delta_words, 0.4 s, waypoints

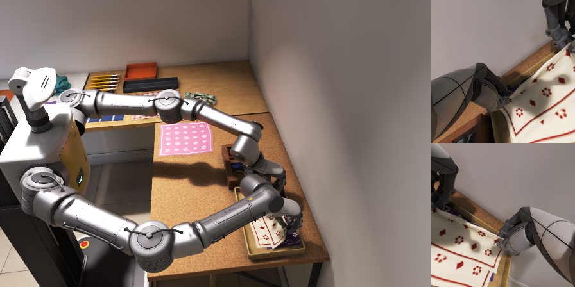R 199 949 737, 1 100 0, 100 -1 9, 0, tips 18 46 132, 24 60 135, 6 59 134, -11 57 131. L 180 969 911, 2 100 0, -100 2 -9, 0, tips 18 -44 133, 25 -59 135, 7 -59 134, -12 -55 131. Base. Camera 1805, -2 63 78, 100 4 0

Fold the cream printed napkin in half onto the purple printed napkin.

R left 23 up 14 tipaway 1t499503499i499496498m500499500r500500500 L left 14 up 10 tipleft 1 open 1t500495498i499503499m500501499r500499500 B500500500
